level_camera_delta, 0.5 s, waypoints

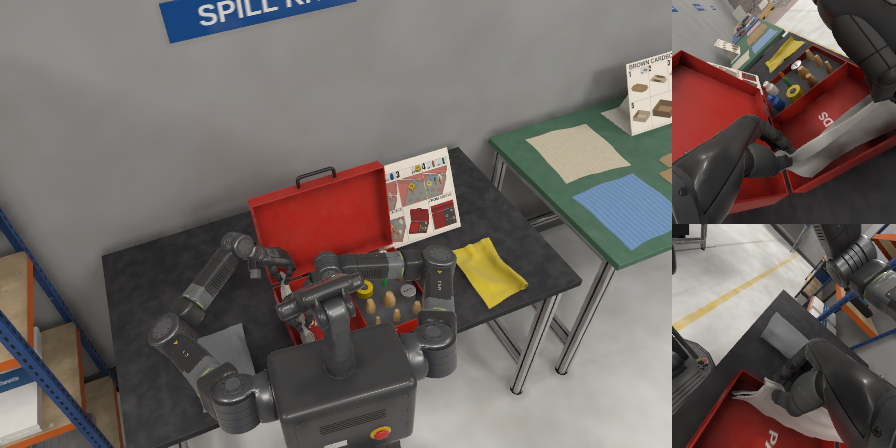R -171 1333 898, 0 100 0, -92 0 -38, 4, tips 14 27 125, 23 48 125, 3 45 125, -11 43 56, -22 42 51. L -234 1329 1071, 0 100 1, -93 0 -38, 0, tips 14 -43 125, 26 -54 126, 6 -59 124, -10 -43 56, -22 -42 51. Base. Camera 1484, -4 71 70, 100 5 0

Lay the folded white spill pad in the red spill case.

R579583530497500507496t502520494i497492496m502493496r500500500l500500500 L577586530497500506500t503481493i496511496m500507497r499500501l501500500 B500500500
